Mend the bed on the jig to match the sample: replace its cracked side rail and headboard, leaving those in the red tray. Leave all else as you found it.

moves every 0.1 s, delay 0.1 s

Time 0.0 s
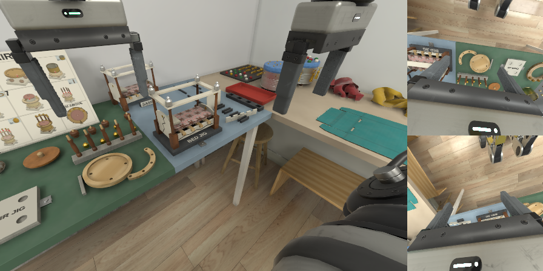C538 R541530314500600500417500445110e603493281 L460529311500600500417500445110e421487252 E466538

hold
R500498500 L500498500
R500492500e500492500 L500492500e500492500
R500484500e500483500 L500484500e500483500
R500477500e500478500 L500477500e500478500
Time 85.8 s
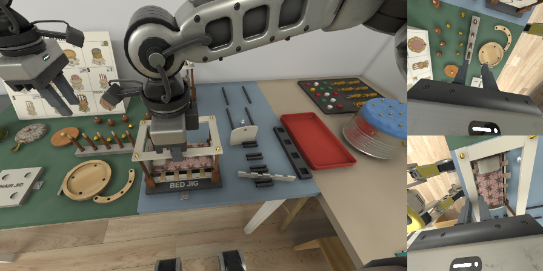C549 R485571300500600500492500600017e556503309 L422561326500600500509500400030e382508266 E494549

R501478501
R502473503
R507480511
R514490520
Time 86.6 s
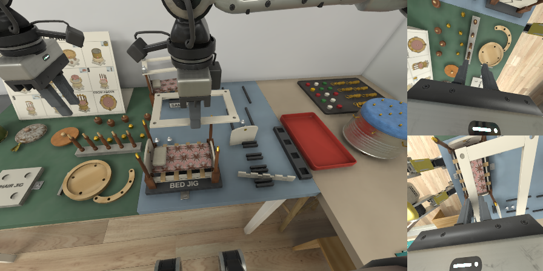C549 R496561316499600500492500600017e566501307 L422561326500600500509500400030e382509266 E494549

R530502544 L506501499
R530503543 L513500497500500500510
R531507543 L526500495
R531510542 L537501493500500500513e512492513
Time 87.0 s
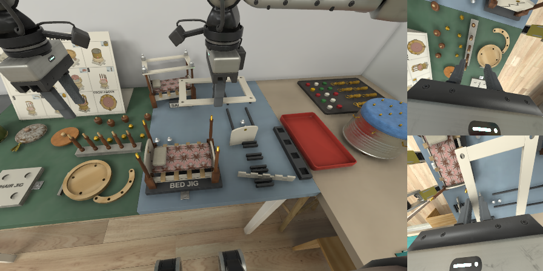C549 R509562335499600500492500600017e575505306 L426561326500600500509500400043e382508267 E494549

R531513541 L545502491e516490517
R531516539 L550501490500500500512e519491520
R531519538 L552501489e523491522
R531521537 L552502489500500500512e526490522
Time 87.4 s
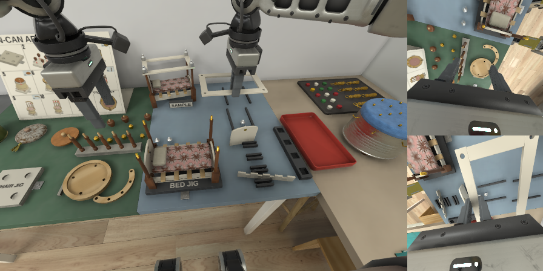C549 R523568352500600500492500600017e579511306 L446562321500600500509500400068e389505274 E494549

R531521537 L551501490
R529524535 L551501490500500499512
R524532529 L550503490
R518540523 L548506491500500500506
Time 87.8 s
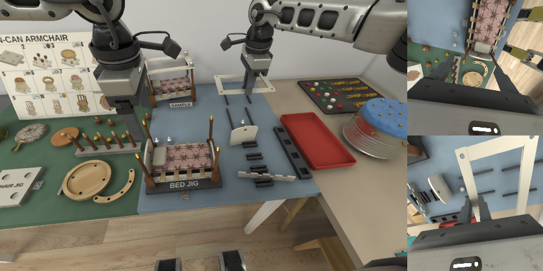C549 R537579368499600499492500600017e578518308 L468562316500600500509500400092e402501284 E494549

R510547514 L540515493
R504549505 L530525495e525506515
R500543501 L518534498e517511512
R499533500 L510537500500500499500e510515510
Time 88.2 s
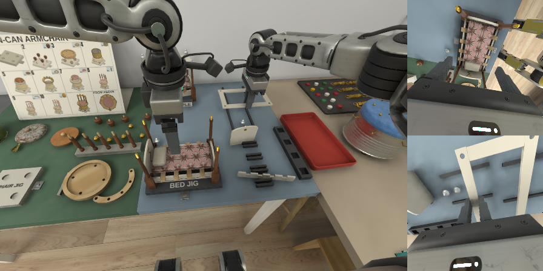C549 R541599372500600500492500600017e574528310 L484570313499600500509500400098e416501292 E494549

R499522500 L505530500
R499514500 L502518500
L501508500
R500501500
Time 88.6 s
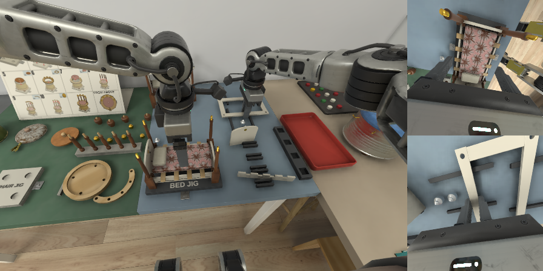C549 R541608373500600500492500600017e572534310 L486582313500600500509500400098e419507295 E494549

hold
R500500500
R500500500500500500515 L500500500
L500505500
R500499500 L500512500
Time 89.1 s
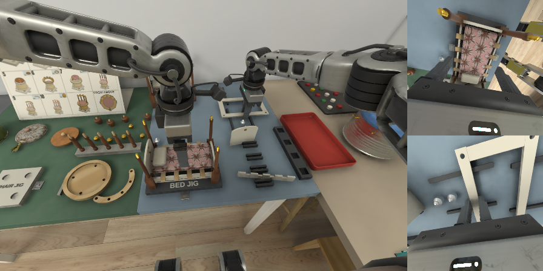C549 R541608373500600500492500600025e572534310 L486582313500600500509500400098e419507296 E494549

R500495500 L501521501
R500488500 L501526501
R500477500 L500523500
R499466499500502500500 L500516500
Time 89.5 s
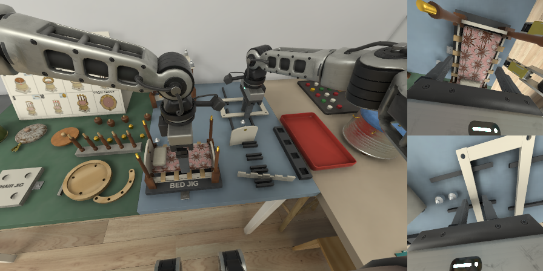C549 R541606373500600500492500600032e573533310 L486590314500600500509500400098e420512297 E494549

R498459496500509500500 L500508500
R498458491499518500497
R497464486499529500500e511475495
R495472482500538500497
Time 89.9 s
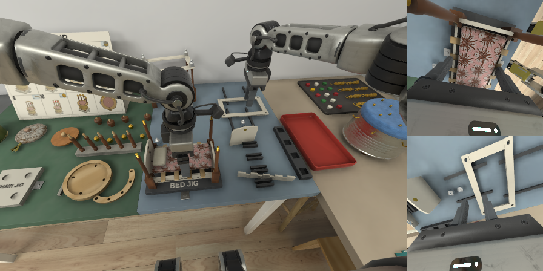C549 R540589371500600500506500600029e577524309 L486595314500600500509500400098e421514298 E494549

R494478479500544500500
R495481478499547500500
R495482477499548500500
R494482478500547500496
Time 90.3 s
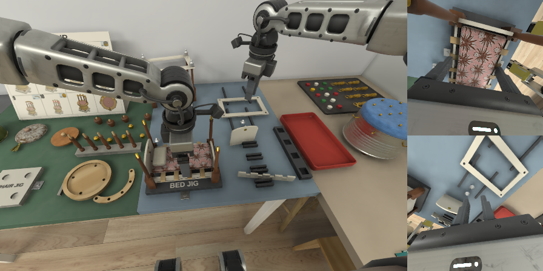C549 R538578362500600500563500577026e583516306 L487594314500600500509500400098e421514298 E494549

R494484480500543500500
R495487483499537500500
R497490488499527500500
R498494493500517500500 L500500500500500500475
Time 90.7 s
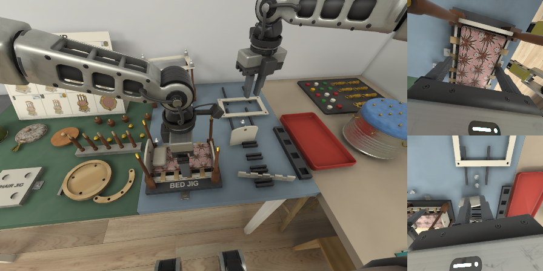C549 R535571353500600500597500524022e587511303 L487594314500600500509500400098e421514298 E494549

R499497497500508500500
hold
hold
hold
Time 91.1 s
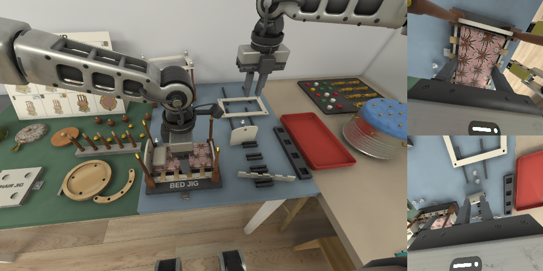C549 R535570351500600500600500508022e587510302 L487594314500600500509500400076e421514298 E494549

L500500500500500500496
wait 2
L500494500
L500486500
L500473500
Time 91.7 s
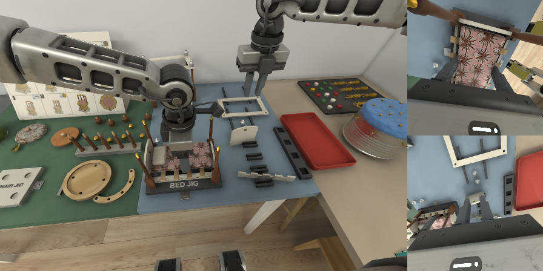C549 R535570351500600500600500509022e587510302 L487593313500600500509500400076e421513298 E494549

L500463500
L500457500e497477492
L500456500e498476491
Re499496499 L500456501
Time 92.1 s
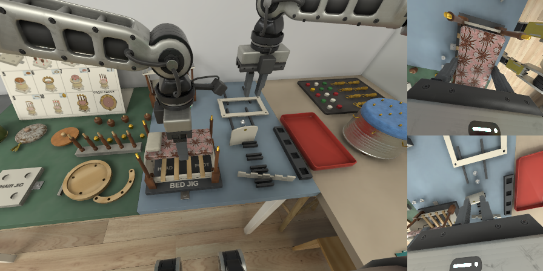C549 R535570351500600500600500509022e587510302 L486576313500600500509500400076e419506295 E494549

L499460503
R500500500 L496471513
R500500499 L493484524
R498500495 L490494534
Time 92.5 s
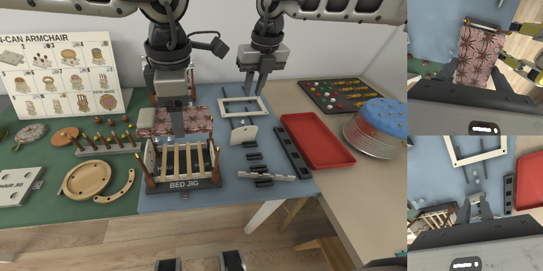C549 R535569352500600500600500509022e587509302 L485561317500600500509500400076e418499292 E494549

R494498488 L487500540
R489495478 L486502543
R484493468 L487502543
R480492460 L487504542
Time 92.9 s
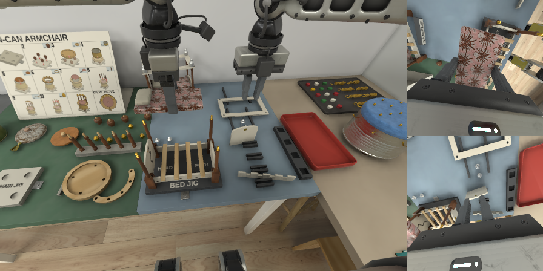C549 R530568342500600500600500509022e589507300 L480561337500600499509499400076e421503295 E494549

R477492457 L487507541
R472493459 L489517535
R466494462 L492528527
R460496468e472486508 L495538516
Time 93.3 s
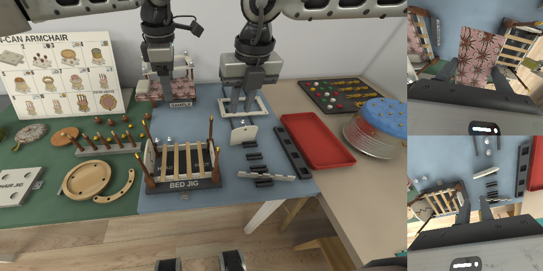C549 R520565327500600501600500509022e588504300 L475566351500600499509499400076e426508298 E494549

R456498474e465488510 L499543506
R459503480 L500545501
R465508485 L501545500e502518503
R477519491 L500544500
